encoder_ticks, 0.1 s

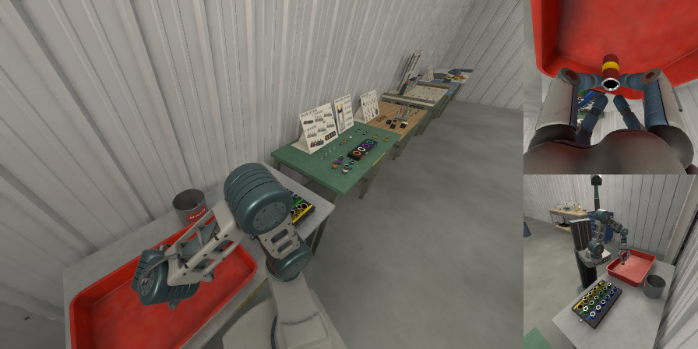R joints 10 -105 11 124 46 58 48, 361 192 956, 42 -30 -86, 91 22 36, 31, tips 0 -30 157, 31 0 157, 0 20 152, -20 0 152. Torso joints 578. Base. Camera 19 130 1561, 72 -31 -63, -39 -92 0
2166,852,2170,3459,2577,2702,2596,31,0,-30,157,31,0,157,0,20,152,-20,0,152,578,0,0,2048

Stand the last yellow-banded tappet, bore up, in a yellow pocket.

2241,830,2072,3541,2576,2690,2550,16,0,-22,154,18,-1,152,0,19,152,-19,0,152,578,0,0,2048
